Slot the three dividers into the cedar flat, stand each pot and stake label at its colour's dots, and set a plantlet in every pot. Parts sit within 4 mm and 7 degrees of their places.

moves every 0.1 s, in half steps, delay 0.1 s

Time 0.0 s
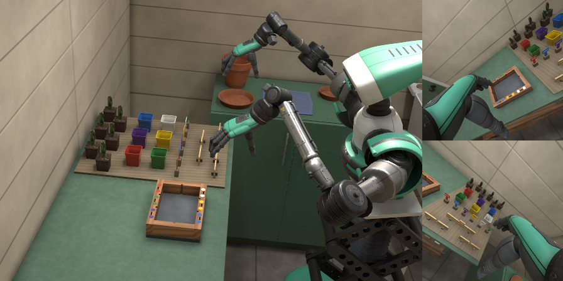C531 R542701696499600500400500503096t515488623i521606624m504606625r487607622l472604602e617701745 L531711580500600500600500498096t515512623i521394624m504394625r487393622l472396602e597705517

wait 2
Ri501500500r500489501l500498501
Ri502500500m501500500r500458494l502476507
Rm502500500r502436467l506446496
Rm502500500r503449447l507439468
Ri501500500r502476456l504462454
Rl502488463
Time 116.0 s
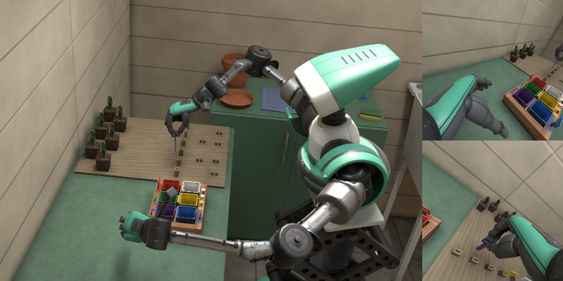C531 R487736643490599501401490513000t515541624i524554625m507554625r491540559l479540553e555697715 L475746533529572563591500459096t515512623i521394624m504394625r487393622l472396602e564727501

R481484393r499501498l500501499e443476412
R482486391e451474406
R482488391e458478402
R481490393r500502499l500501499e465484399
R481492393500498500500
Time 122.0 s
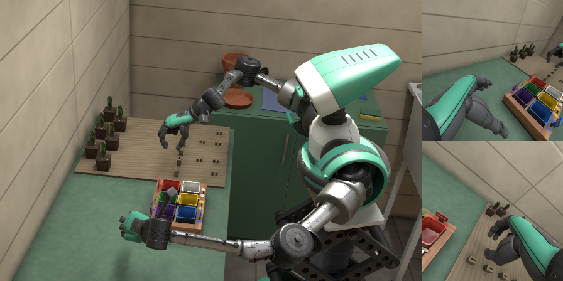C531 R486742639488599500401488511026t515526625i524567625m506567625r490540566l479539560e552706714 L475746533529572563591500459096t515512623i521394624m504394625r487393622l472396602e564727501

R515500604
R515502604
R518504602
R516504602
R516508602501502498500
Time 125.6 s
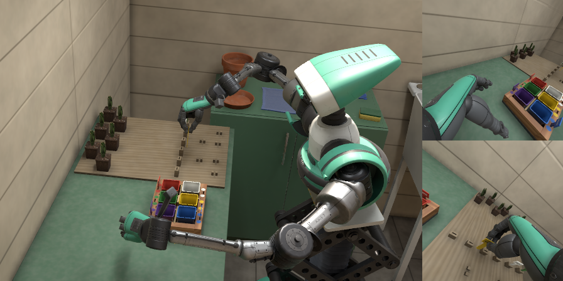C531 R499737649489599501401489512000t515541624i524553625m506555625r490540558l479540553e560705721 L475746533529572563591500459096t515512623i521394624m504394625r487393622l472396602e564727501

R521488392i498494498r499501498l500501499e423468419
R519490391e428474414
R520492389e433480405
R522494390t502511496r500502499l500501499e442478401
R522496390e451480398
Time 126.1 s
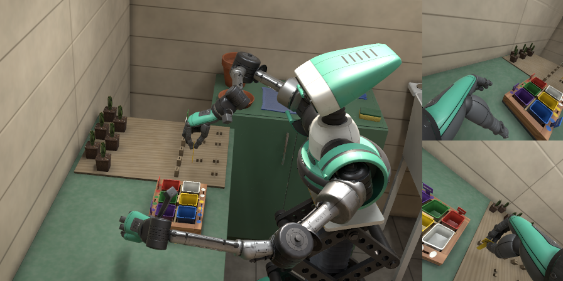C531 R503735622490599501401490512000t515541624i524553626m506555625r490541556l478541552e544699703 L475746533529572563591500459096t515512623i521394624m504394625r487393622l472396602e564727501

R519496391e461484394
R519500391e469486392
R521504392e482476389
R520512398e493474397
R515524423e498486423
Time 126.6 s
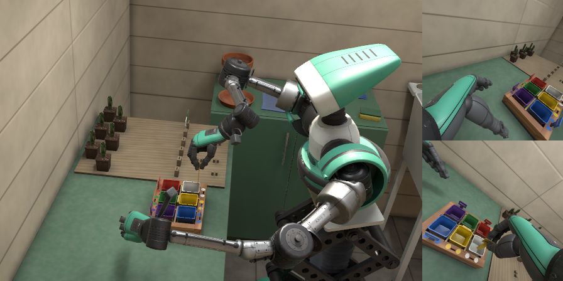C531 R509735593490600501401490512000t515541624i524553626m506554625r490543556l478542551e534694674 L475746533529572563591500459096t515512623i521394624m504394625r487393622l472396602e564727501

R510536455
R503526482
hold
hold
R502498501
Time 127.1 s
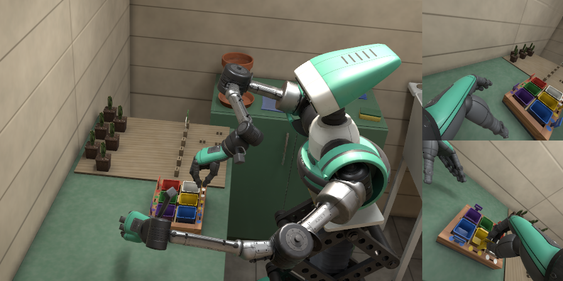C531 R510741581490600501401490512000t515541624i524553626m506554625r490543556l478542551e534693663 L475746533529572563591500459096t515512623i521394624m504394625r487393622l472396602e564727501

hold
hold
R507506498
R512510495
R507510496
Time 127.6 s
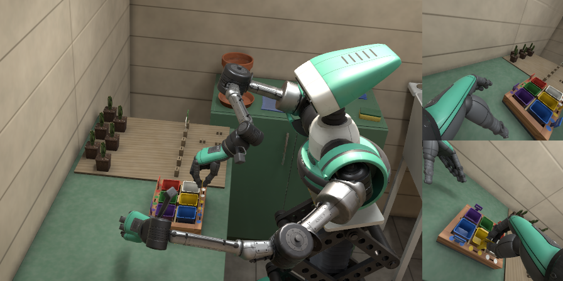C531 R511741581490600501401490512000t515541624i524553626m506554625r490543556l478542551e534693663 L475746533529572563591500459096t515512623i521394624m504394625r487393622l472396602e564727501

R502506499
R500506500
R499506502
R500508500
R502508501
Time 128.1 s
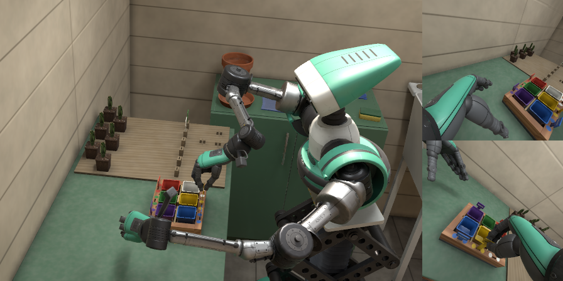C531 R512743580490600501401490512000t515541624i524553626m506554625r490543556l478542551e533695662 L475746533529572563591500459096t515512623i521394624m504394625r487393622l472396602e564727501

hold
hold
R500500500
hold
R500502500
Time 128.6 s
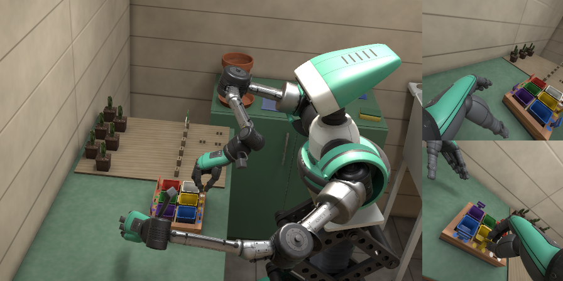C531 R512744580490600501401490512000t515541624i524553626m506554625r490543556l478542551e533695662 L475746533529572563591500459096t515512623i521394624m504394625r487393622l472396602e564727501

R499518502
R499534502499502498500
R499540502497502497500
R499536502497502497500
R499522502
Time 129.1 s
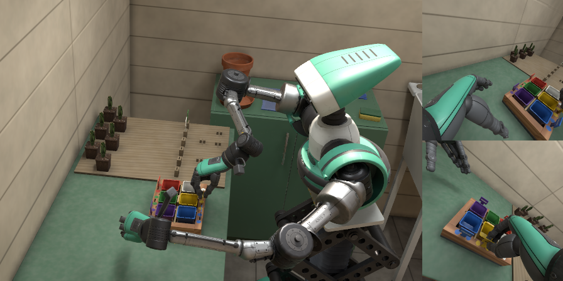C531 R512751580492600500401492513000t515541624i524553626m506554625r490543556l478542551e532698662 L475746533529572563591500459096t515512623i521394624m504394625r487393622l472396602e564727501

Re501498498
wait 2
Rt501508498i499495498m500496499
Rt500503499i500498499m500499499
Rt500499500i500501500m500501500
R500500500t500499500i500502500m500502500
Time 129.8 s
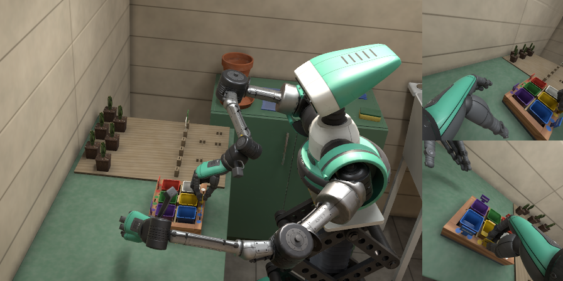C531 R512753580492600499401492514000t515540625i524554626m506555625r490543556l478542551e532699662 L475746533529572563591500459096t515512623i521394624m504394625r487393622l472396602e564727501

Rt500498500i500502500m500502500
R500496500t500498500i500503500m500503500
R501476504t500494500i500506500m500505500r500499501l500499501
R499456512t500489500i500511500m500511500r500499502
R494456544t500489500i500510500r500498506l501498505
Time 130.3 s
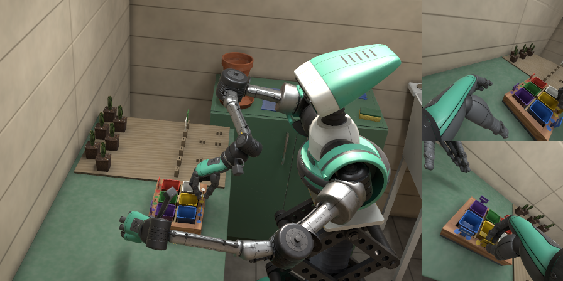C531 R512750581492600499401492514008t515536625i524559625m506560625r490543556l478541551e532698663 L475746533529572563591500459096t515512623i521394624m504394625r487393622l472396602e564727501

R489468580m500506501r500499504l501499504e509484579
R485480602r500499507l501498504e516490602
R483486607502500501500l500500504e523496606
R483490607r500499504l500500504e531502606
R484490605l500500502
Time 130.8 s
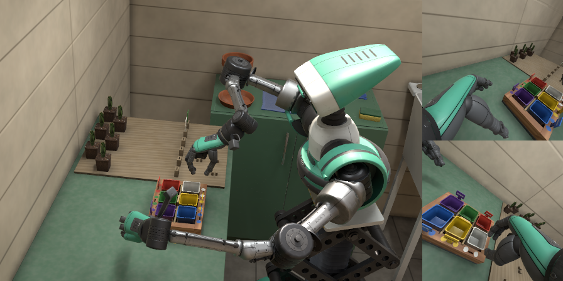C531 R508743604491600499401492514026t515526625i524567625m506568626r490541565l479539558e536695684 L475746533529572563591500459096t515512623i521394624m504394625r487393622l472396602e564727501

R485492608l500500501
R485496608
R483496607
R483496607502498501500e575516589
R483496607
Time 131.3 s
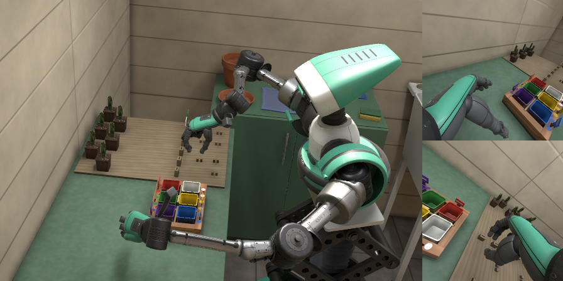C531 R504742636491600500401491513026t515526625i524567625m506568626r490540566l478539559e555701716 L475746533529572563591500459096t515512623i521394624m504394625r487393622l472396602e564727501

R484498605
R484500605
R483500607
R483500607499500502500
R483502607
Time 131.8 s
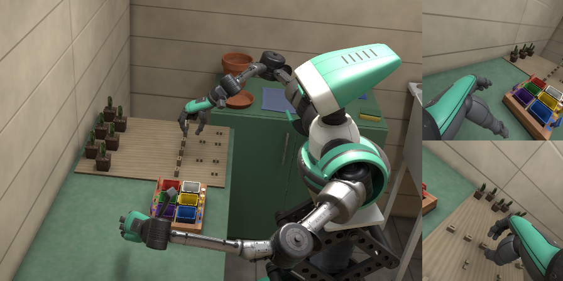C531 R500741662491600501401491512026t515526625i524567625m506568626r490540566l478539559e573707729 L475746533529572563591500459096t515512623i521394624m504394625r487393622l472396602e564727501

R483504607
R483506607
R484510605
R485512602502500501500
R488520582
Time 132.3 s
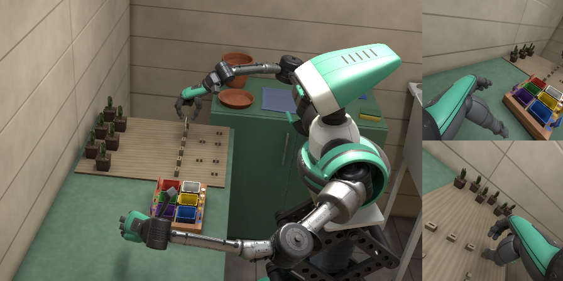C531 R496743691490600501401490512026t515526625i524567625m506568626r490540566l478539559e593712736 L475746533529572563591500459096t515512623i521394624m504394625r487393622l472396602e564727501

R491526556
R497518526e514510502
R500506508
hold
hold
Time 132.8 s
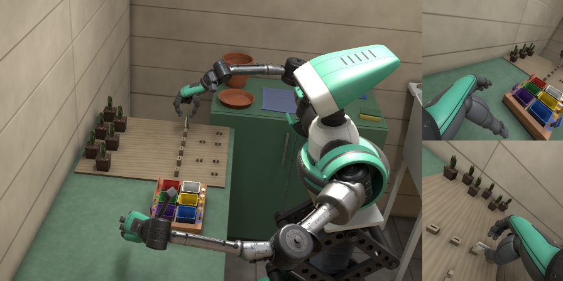C531 R494748702490599501401490512026t515526625i524567625m506568626r490540566l478539559e599714736 L475746533529572563591500459096t515512623i521394624m504394625r487393622l472396602e564728500

hold
hold
R501500498
hold
R501500498
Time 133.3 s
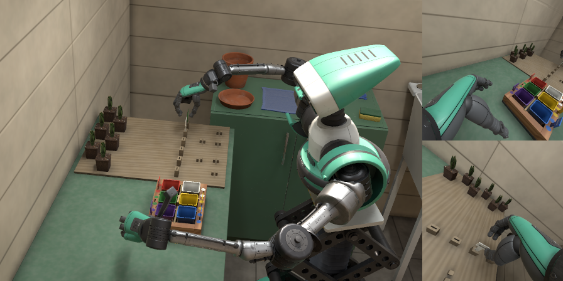C531 R494747701490599501401490512026t515526625i524567625m506568626r490540566l478539559e599714736 L475746533529572563591500459096t515512623i521394624m504394625r487393622l472396602e564728500

hold
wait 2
R501510498t500506500i500495500m500494500
R501518498
R500524500t500506500i500494500m500494500
R500522500t500505500i500494500m500494500
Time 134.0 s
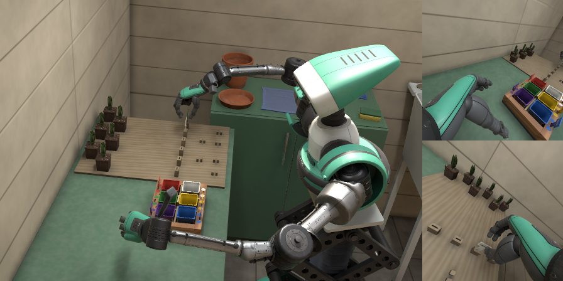C531 R494750701490599501401490512018t515530625i524564626m506563626r490540566l478539559e599714736 L475746533529572563591500459096t515512623i521394624m504394625r487393622l472396602e564728500

R500518500t500505500i500494500m500494500
R502512501t500505500i500494500m500494500
Rt500505500i500494500m500494500
Rt500505500i500494500m500494500
Rt500506499m500496499
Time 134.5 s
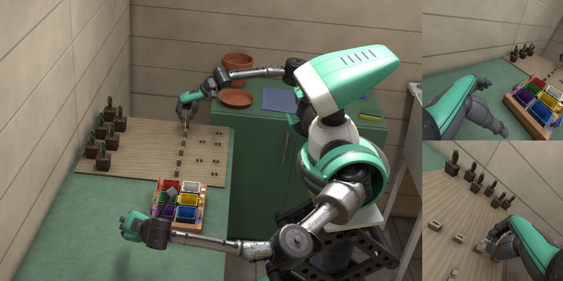C531 R494754701490599501401490512002t515537625i524555626m506555626r490540566l478539559e600714736 L475746533529572563591500459096t515512623i521394624m504394625r487393622l472396602e564728500

Rt501504498i499498499
Rt501508497i498497498m499496497r500501498l501500499
R500496500t501512495i498495497m499494496r500500497l501501497
R500474500m499495497
R499452496r500500497l501500497
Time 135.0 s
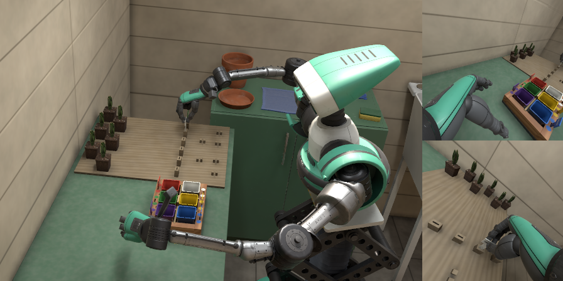C531 R494754701490599501401490512000t515539624i523552625m506552625r490541564l479539558e600714736 L475746533529572563591500459096t515512623i521394624m504394625r487393622l472396602e564728500

R504444478r500500497l500500498
R508450455l500500498
R514460427r500500497l500500498
R518470403
R521478394r500501497l500501498e439480488
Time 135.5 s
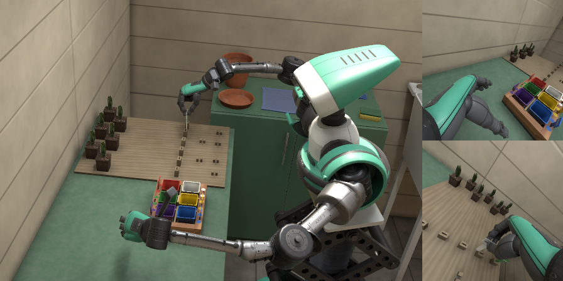C531 R496741692490599501401490512000t515540624i523553625m506552625r490540560l479540554e594713736 L475746533529572563591500459096t515512623i521394624m504394625r487393622l472396602e564728500

R519482391e432470482 Le502494501
R520484389
R521486392m500494497r499501499l500501498
R521488392
R520490389
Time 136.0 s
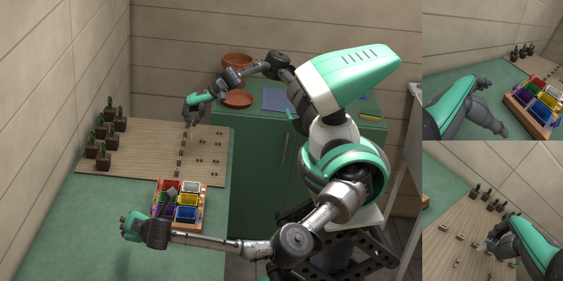C531 R501736662490599501401489512000t515540624i523553625m506552625r490541557l478541552e576706730 L475746533529572563591500459096t515512623i521394624m504394625r487393622l472396602e564727501

R520490389r500501499
R522492390e414462427
R522494390e425460417
R519494391e429466410
R519498391e434474399
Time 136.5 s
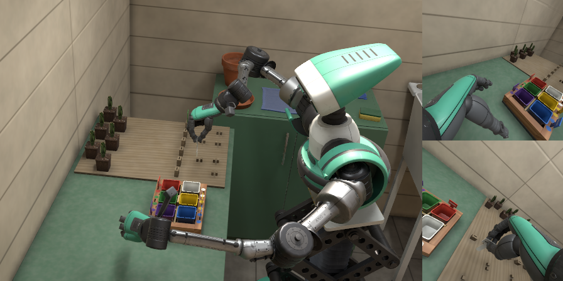C531 R506734632490599501401490512000t515540624i523553625m506552625r490542556l478542551e553696713 L475745533528572563591500459096t515512623i521394624m504394625r487393622l472396602e564726501

R519498391e444474394
R521504392e453478390
R520510396
R515526421
R511538453
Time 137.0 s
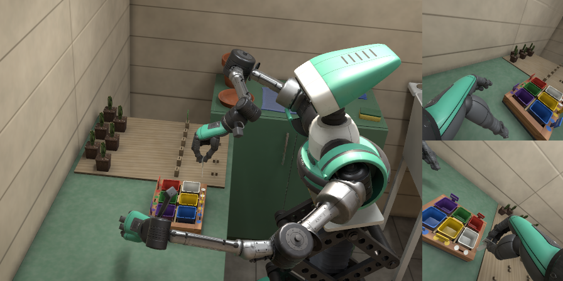C531 R511735603490600501401490512000t515540624i523553625m506552625r490542556l478542551e538690685 L475745533528572563591500459096t515512623i521394624m504394625r487393622l472396602e564727501

R503526482
R501508496
hold
hold
hold
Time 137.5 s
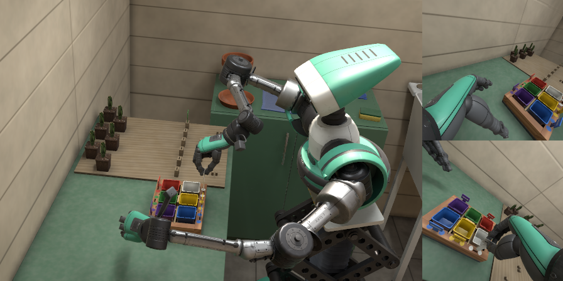C531 R512740597491600501401490512000t515540624i523553625m506552625r490542556l478542551e536692679 L475746533529572563591500459096t515512623i521394624m504394625r487393622l472396602e564727501

hold
hold
R499498502
Rt500510497r500501500
hold
R500500500502500501500
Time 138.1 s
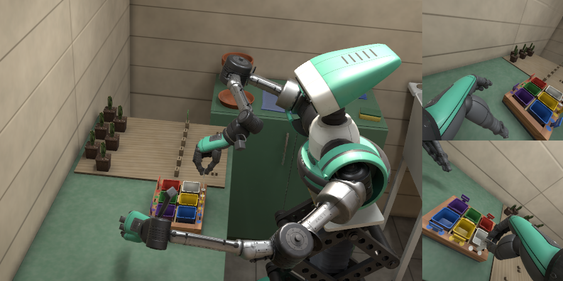C531 R512740597490600501401490512000t515540624i523553625m506552625r490542556l478542551e536692679 L475746533529572563591500459096t515512623i521394624m504394625r487393622l472396602e564727501

hold
R502500501500498500500
R502502501500492500500
R501502502500488500500
R499504502500488500500
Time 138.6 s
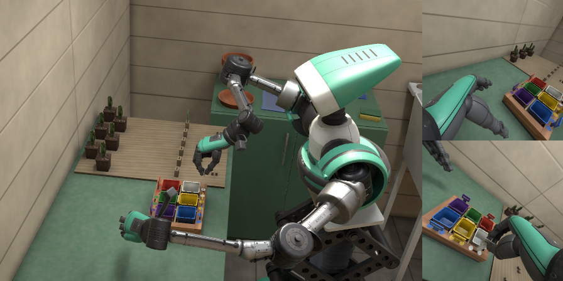C531 R512740597490600501401490510000t514540624i523552625m506552625r490543556l478542551e536693679 L475746533529572563591500459096t515512623i521394624m504394625r487393622l472396602e564727501

R500504500500488500500
R500504500500490500500
R502504501500492500500
hold
R500504500
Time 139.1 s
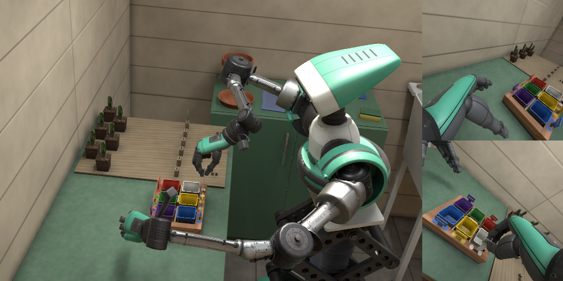C531 R512742597490600500400490500000t514540624i523552625m506552625r490543556l478542551e536694683 L475746533529572563591500459096t515512623i521394624m504394625r487393622l472396602e564727501

R500506500
R500508500
R500508500
R500506500
hold
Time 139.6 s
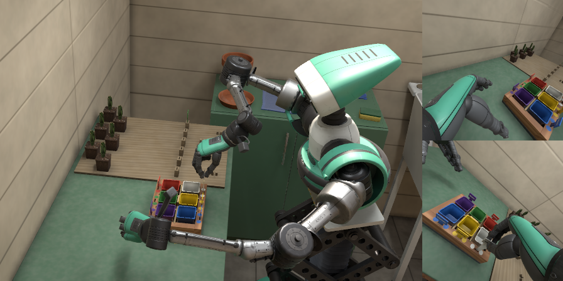C531 R512743597490600500400490499000t514540624i523552625m506552625r490543556l478542551e536695683 L475746533529572563591500459096t515512623i521394624m504394625r487393622l472396602e564727501

hold
hold
R502516501502494501500e501498502
R504534499503490503500
R504542499503488505500
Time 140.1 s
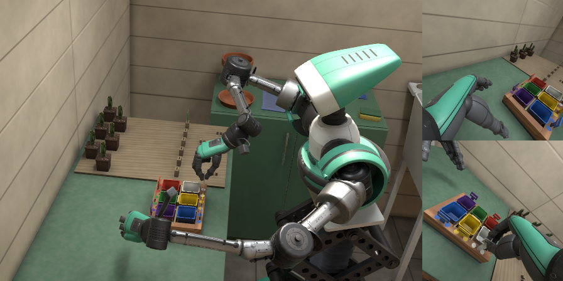C531 R512746597490599501401490496000t514540624i523552625m506552625r490543556l478542551e536695683 L475746533529572563591500459096t515512623i521394624m504394625r487393622l472396602e564727501

R505538497503488505500
R502522499
R502508499
hold
hold
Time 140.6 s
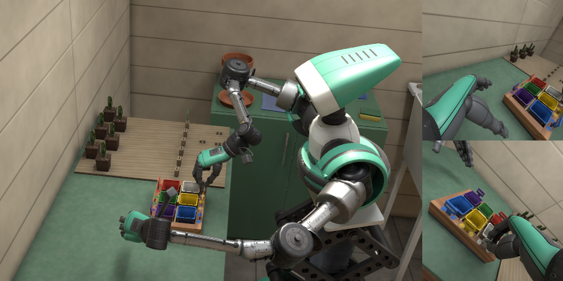C531 R512753596487599502401487490000t514540624i524553625m506552625r490543556l478542551e535698683 L475746533529572563591500459096t515512623i521394624m504394625r487393622l472396602e564727501

R502498501t500508497i499496499m500496498
Rt500503499i500499499m500499499
Rt500499500i500500499m500501500
Rt500499500i500501500m500501500
R500498500t500498500i500502500m500502500
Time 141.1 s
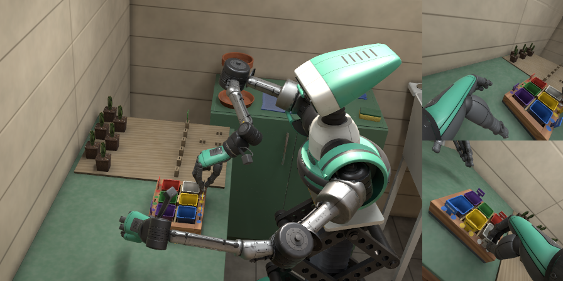C531 R513753596487599502401487490000t515539624i524554625m506553625r490543556l478542551e535698683 L475746533529572563591500459096t515512623i521394624m504394625r487393622l472396602e564727501

R499494502t500497500i500502500m500503500
R500476506t500494500i500505500m500507500r500499501l500499501
R497458518t500489500i500511500m500512500r500500503
R493458550500502500500i500510500r500499504l500499504
R488468584498504499500r500497505l501499504e537490585
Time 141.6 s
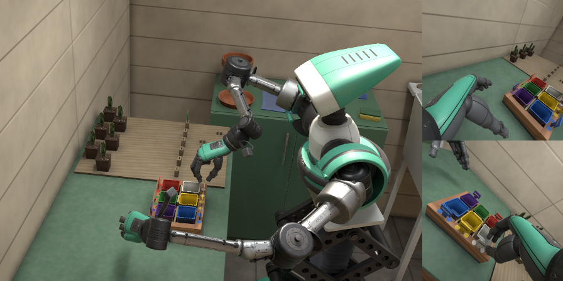C531 R512747599487599502401487490017t515531624i524563625m506563625r490543558l478541552e536696685 L475746533529572563591500459096t515512623i521394624m504394625r487393622l472396602e564727501

R485478602498506499500r500498506l501499506
R485486608501506498500m500501500
R485488608501506498500r500501503l500499504
R484490605500506500500r500500502l500500502
R484494605500506500500e579522584
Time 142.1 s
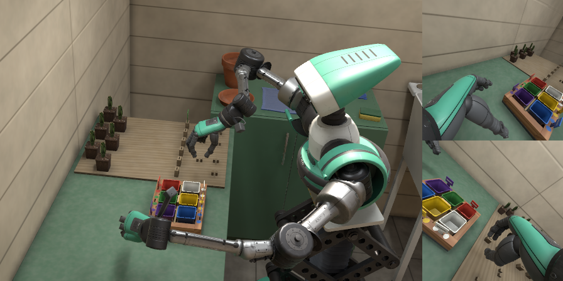C531 R508742627487599501401487496025t515527624i524567625m506567625r490541565l478539559e550698710 L475746533529572563591500459096t515512623i521394624m504394625r487393622l472396602e564727501

R484496605501506498500e583522576
R486496606499506498500e588526565
R486498606499506498500
R483496607500506500500
R483500607500506500500
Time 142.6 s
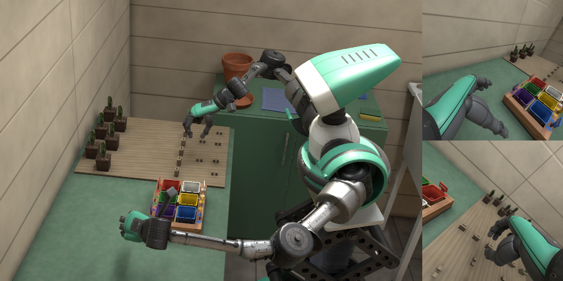C531 R504741656488599501401488501025t515526624i524567625m506567625r490540566l478539559e573705729 L475746533529572563591500459096t515512623i521394624m504394625r487393622l472396602e564727501

R483500607500506500500
R484500605500506500500
R484502605500506500500
R483504607500506500500
R483504607498506499500
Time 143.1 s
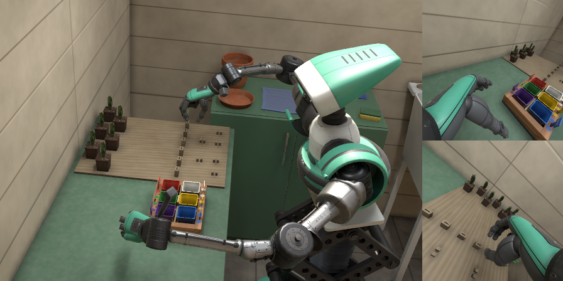C531 R500741685489599501401489506025t515526624i524567625m506567625r490540566l478539559e594712736 L475746533529572563591500459096t515512623i521394624m504394625r487393622l472396602e564727501

R483506607498506499500e541516503
R484510605500506500500e531516500
R485514602e524512502
R489522580500504500500e518506503
R494528554500504500500e510504501
